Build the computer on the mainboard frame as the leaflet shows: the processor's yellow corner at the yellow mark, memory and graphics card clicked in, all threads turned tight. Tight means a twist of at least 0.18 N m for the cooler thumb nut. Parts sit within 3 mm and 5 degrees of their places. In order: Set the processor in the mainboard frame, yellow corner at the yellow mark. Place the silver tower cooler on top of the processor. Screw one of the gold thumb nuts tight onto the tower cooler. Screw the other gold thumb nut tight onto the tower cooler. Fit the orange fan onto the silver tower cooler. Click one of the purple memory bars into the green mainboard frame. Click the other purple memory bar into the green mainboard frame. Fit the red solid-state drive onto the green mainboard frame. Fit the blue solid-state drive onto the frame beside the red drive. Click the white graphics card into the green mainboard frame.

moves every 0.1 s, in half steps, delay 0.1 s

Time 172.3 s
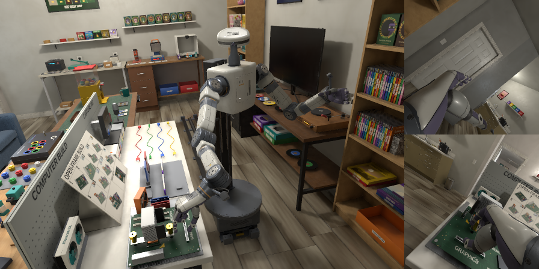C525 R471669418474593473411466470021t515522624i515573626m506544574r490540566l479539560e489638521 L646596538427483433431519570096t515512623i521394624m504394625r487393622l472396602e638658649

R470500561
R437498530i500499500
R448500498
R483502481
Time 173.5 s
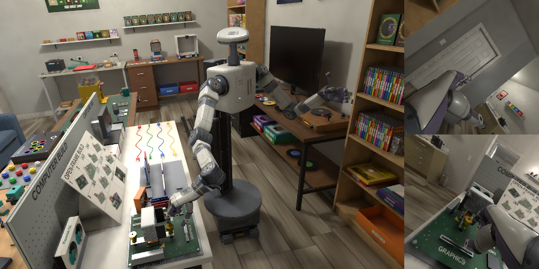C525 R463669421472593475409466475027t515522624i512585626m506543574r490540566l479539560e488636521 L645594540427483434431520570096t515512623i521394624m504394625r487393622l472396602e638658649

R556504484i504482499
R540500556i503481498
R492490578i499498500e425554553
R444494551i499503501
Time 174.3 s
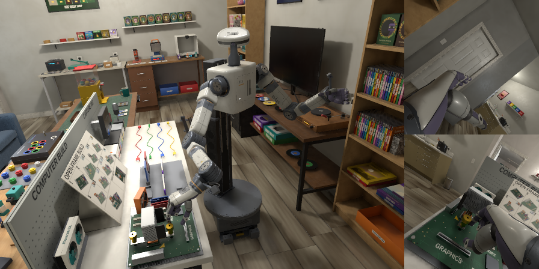C525 R463670424474593473411466470020t515522624i515570626m506544574r490540566l479539560e478642527 L646595538427483433431519570096t515512623i521394624m504394625r487393622l472396602e638658649

R529496483
R524498472i501500500
R513498460
R492502461i500505500
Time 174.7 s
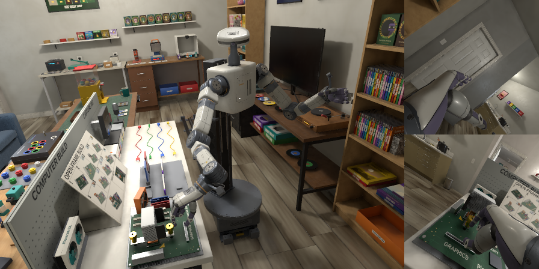C525 R468669420474593473411466471018t515522624i515567625m506543574r490540566l479539560e486638522 L646595538427483433431519570096t515512623i521394624m504394625r487393622l472396602e638658649

R492502469i500506500
R515502476
R531500501i499506501
R528500540i499500500
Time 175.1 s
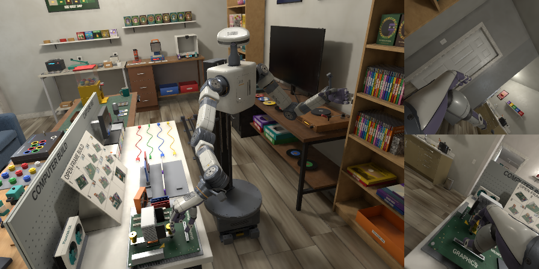C525 R470669416474593473411466470021t515522624i515573625m506543574r490540566l479539560e491634519 L645595538427483433431519570096t515512623i521394624m504394625r487393622l472396602e638658649

R507500570
R470500561
R440498531i500498500
R448498498
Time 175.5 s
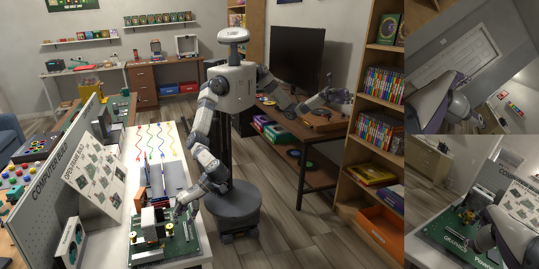C525 R465669427474593473411466470021t515522624i515572625m506543574r490540566l479539560e479643528 L645595538427483434431519570096t515512623i521394624m504394625r487393622l472396602e638658649

R481500480
R514500480
R528500487
R530500478
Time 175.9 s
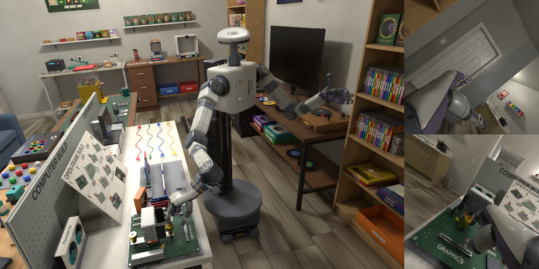C525 R464669424473593474410466471021t515522624i514574625m506543574r490540566l479539560e481641526 L646595538427483434431519570096t515512623i521394624m504394625r487393622l472396602e638658649

R522500464
R509500454i502496500
R501500446
R502500448i502497500
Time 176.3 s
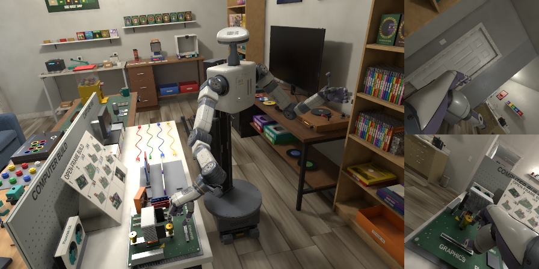C525 R464669424472593476409466475020t515522624i514571625m506543574r490540566l479539560e486637522 L645594540427482434431520570096t515512623i521394624m504394625r487393622l472396602e638658649

Ri502499500
Ri503496500
Ri504484499
Ri502485498
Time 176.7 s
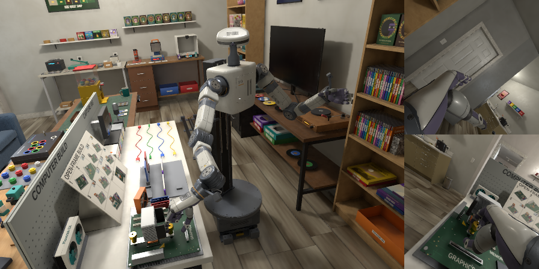C525 R466670416474593474410467471021t515522624i516572626m506543574r490540566l479539560e488635520 L646596537427483433431519570096t515512623i521394624m504394625r487393622l472396602e638658649

Ri500496499
R502500500i499502500
R527506491i498505501
R546506501i498507501
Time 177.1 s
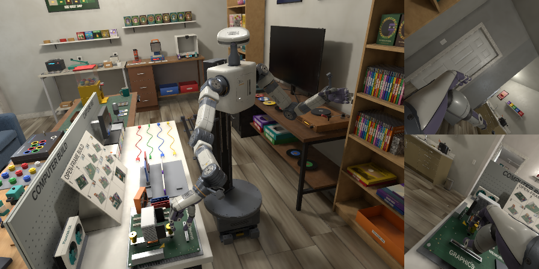C525 R467669416474593473411466470019t515522624i516569625m506544574r490540566l479539560e489635520 L645595538427483433431519570096t515512623i521394624m504394625r487393622l472396602e638658649

R538502538
R508498566i499501500e443548545
R467500558i500499500
R445500528i500499500
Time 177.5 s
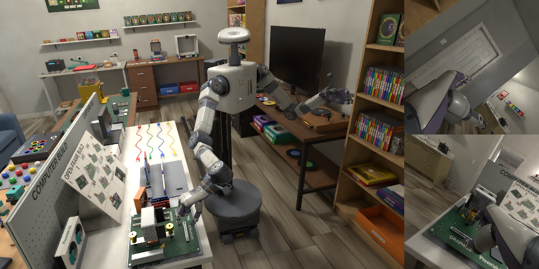C525 R471669425474592473411466470021t515522624i515572625m506544574r490540566l479539560e485641524 L646595538427483434431519570096t515512623i521394624m504394625r487393622l472396602e638658649

R458502498
R485500481
R509498479
R520500483
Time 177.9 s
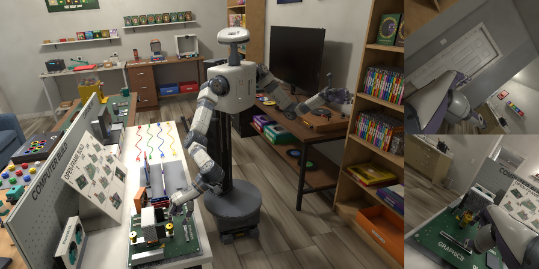C525 R465669424474593473411466471020t515522624i514571625m506543574r490540566l479539560e481641526 L646595538427483433431519570096t515512623i521394624m504394625r487393622l472396602e638658649

R521500474
R513500468
R500500467i501503501
R497502472i500504501
